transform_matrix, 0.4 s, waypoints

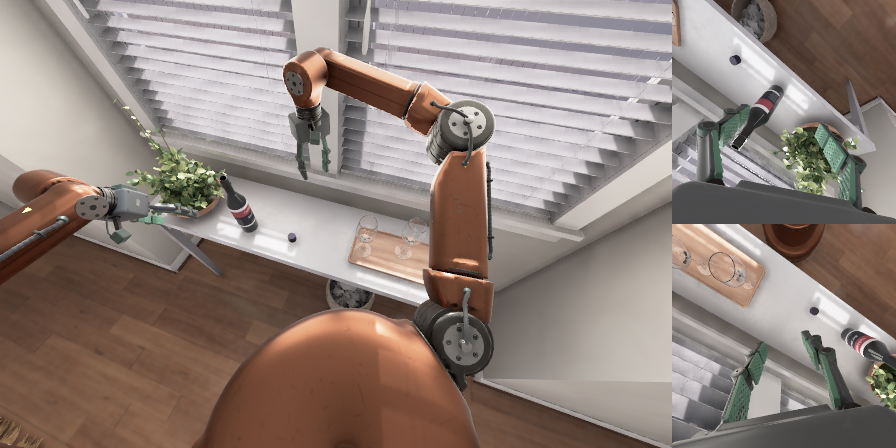R 619 -216 371, 0 -1 -100, -4 100 -1, 62. L 676 223 309, 30 -35 -89, 40 89 -22, 112. Camera 103 -32 862, 50 -25 -83, -45 -89 0
right matrix: -0.999 -0.040 -0.001 0.619 -0.040 0.999 -0.008 -0.216 0.001 -0.008 -1.000 0.371; gripper: 0.062
left matrix: -0.868 0.396 0.298 0.676 0.288 0.892 -0.348 0.223 -0.404 -0.217 -0.889 0.309; gripper: 0.112

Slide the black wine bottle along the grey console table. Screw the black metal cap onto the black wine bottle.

right matrix: -0.997 -0.076 0.000 0.637 -0.076 0.997 0.001 -0.107 0.000 0.001 -1.000 0.236
left matrix: -0.529 0.680 0.507 0.701 0.351 0.719 -0.599 0.186 -0.772 -0.139 -0.620 0.218
